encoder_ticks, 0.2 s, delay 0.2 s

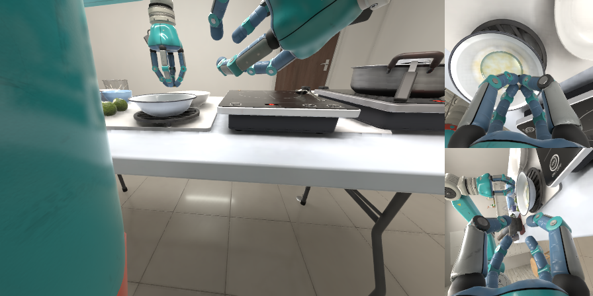R joints 91 16 -72 111 36 -30 -86, 295 242 906, -1 96 -28, -70 -20 -68, 34, tips 0 -24 123, 23 0 123, 0 24 123, -24 0 123. L joints -22 93 43 114 -79 101 75, 317 518 857, 0 -1 -100, 59 81 -1, 5, tips 0 9 123, 10 0 123, 0 -10 123, -13 0 124. Torso joints 259. Camera 138 71 875, 57 69 -44, 77 -63 0
3082,2230,1229,3316,2461,1711,1074,34,0,-24,123,23,0,123,0,24,123,-24,0,123,1799,3107,2539,3345,1148,3200,2904,5,0,9,123,10,0,123,0,-10,123,-13,0,124,259

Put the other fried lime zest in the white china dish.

3081,2230,1229,3316,2462,1712,1074,34,0,-23,123,23,0,123,0,23,123,-24,0,123,1812,3307,2321,3071,1254,3014,2739,0,0,4,120,-1,0,118,0,1,118,-1,0,118,259
